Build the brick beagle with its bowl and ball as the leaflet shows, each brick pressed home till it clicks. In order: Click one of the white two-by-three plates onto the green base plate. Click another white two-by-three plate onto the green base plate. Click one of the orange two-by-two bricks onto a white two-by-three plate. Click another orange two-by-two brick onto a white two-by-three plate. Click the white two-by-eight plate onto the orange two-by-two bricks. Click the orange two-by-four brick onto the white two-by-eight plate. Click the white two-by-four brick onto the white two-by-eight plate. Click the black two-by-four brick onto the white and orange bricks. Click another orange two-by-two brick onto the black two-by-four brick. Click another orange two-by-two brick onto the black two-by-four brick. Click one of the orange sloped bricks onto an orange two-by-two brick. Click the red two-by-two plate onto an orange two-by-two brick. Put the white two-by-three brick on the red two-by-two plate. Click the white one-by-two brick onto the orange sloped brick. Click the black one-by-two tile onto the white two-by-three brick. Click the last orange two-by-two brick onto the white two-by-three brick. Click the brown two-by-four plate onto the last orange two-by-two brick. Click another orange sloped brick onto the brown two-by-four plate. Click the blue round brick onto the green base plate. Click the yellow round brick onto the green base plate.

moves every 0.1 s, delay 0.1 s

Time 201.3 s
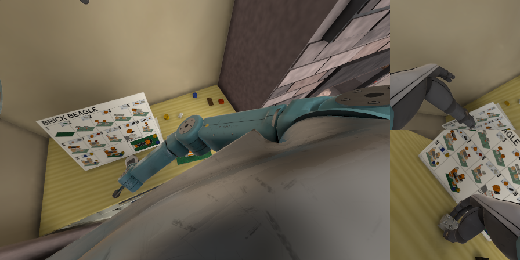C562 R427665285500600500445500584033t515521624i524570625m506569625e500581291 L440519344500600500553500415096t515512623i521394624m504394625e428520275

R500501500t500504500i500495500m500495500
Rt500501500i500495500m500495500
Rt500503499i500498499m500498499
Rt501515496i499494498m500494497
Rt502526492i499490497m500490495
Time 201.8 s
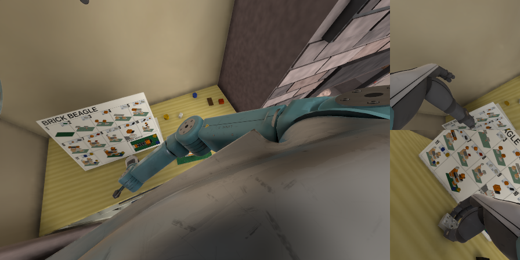C562 R427665285500600500445500584029t515522624i524566625m506566625e500582291 L440519344500600500553500415096t515512623i521394624m504394625e428520275

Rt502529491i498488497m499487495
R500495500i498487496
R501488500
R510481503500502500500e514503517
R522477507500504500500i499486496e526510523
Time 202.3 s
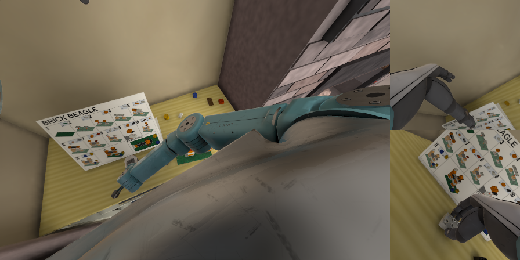C562 R427661285499600500445500584026t515525624i523566625m506566625e500581292 L440519344500600500553500415096t515512623i521394624m504394625e428520275

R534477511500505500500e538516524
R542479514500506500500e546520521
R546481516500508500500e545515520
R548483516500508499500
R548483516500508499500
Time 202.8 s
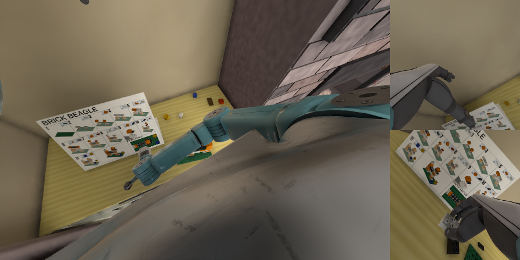C562 R450649292499600500456500590026t515525624i524566625m506566625e524589307 L440519344500600500553500415096t515512623i521394624m504394625e427520275

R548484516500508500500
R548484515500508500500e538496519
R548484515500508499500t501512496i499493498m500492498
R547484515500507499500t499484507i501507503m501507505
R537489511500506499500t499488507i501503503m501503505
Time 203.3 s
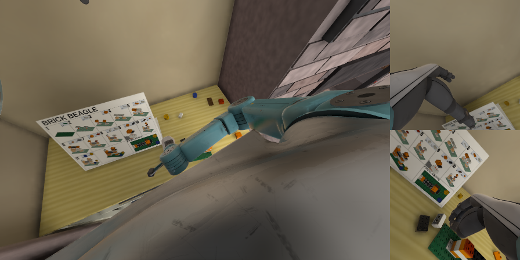C562 R473641300499600500468500595000t516547618i523555623m506553621e541588315 L440519344500600500553500415096t515512623i521394624m504394625e428520275

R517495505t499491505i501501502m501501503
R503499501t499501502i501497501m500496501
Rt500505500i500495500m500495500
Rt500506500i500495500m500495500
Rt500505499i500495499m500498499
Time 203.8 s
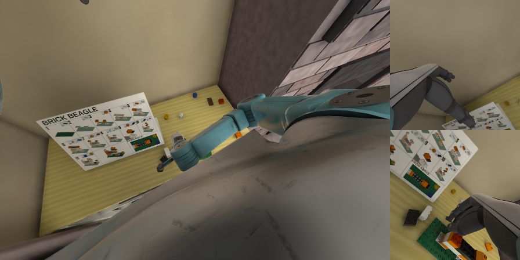C562 R480639302499600500472500596000t515539625i524555626m506553626e550586317 L440519344500600500553500415096t515512623i521394624m504394625e428520275

Rt500502499i500500499m500499499
Rt500492501i500512502m499497496
Rt500476503i499530504m498488479
Rt500463502i496538502m499488461
Rt501460499i493536498m500496458
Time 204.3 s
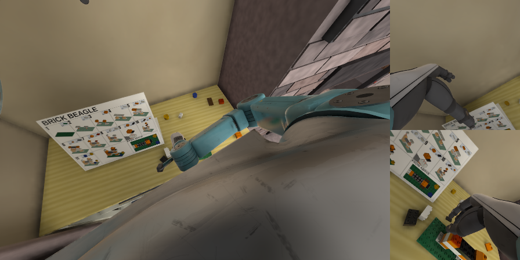C562 R480639302500600500472500596015t515528627i524572629m505543612e549586317 L440519344500600500553500415096t515512623i521394624m504394625e428520275

Rt500470497i494526495m501504471
Rt500482497i495515496m501504487
Rt500490497
Ri498502499
R499501500t500505500i499496501
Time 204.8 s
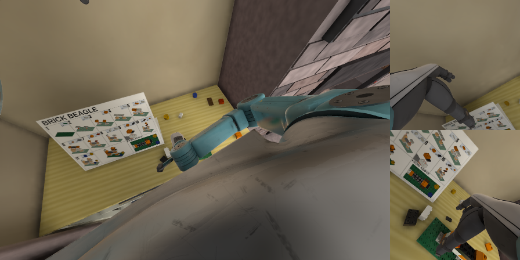C562 R480639302500600500472500596069t515490624i516605624m506543575e549586317 L440519344500600500553500415096t515512623i521394624m504394625e428520275

R495503501500499500500t499512501i499490501
R488508502500497500500t500509501i500487501
R479514504500495500500t500507501
R472518505500493500500t500505500i500497499
R470518505500493501500t500503500
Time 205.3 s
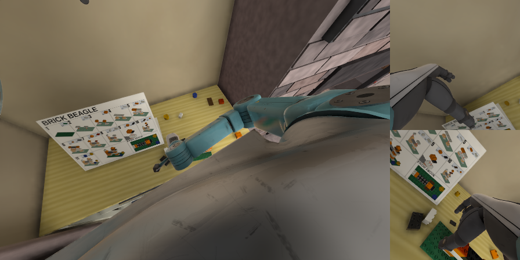C562 R473643303500600500467500594052t515500625i515590626m506543575e546587316 L440519344500600500553500415096t515512623i521394624m504394625e427520275

R474517504500494501500t500511500i500491500m500500498
R480513503500495500500t500501500i500498500m500501500
R487508502500496500500
R493504501t500497500i500504500m500500501
R498502501
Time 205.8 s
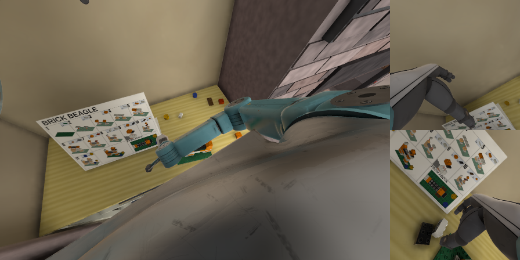C562 R462650305500600500458500591046t515505625i515588625m506544574e538588314 L440519344500600500553500415096t515512623i521394624m504394625e428520275

hold
R500500500
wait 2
R502502501498500504500e508498504
R505504502496500510500
R507506504494500513500
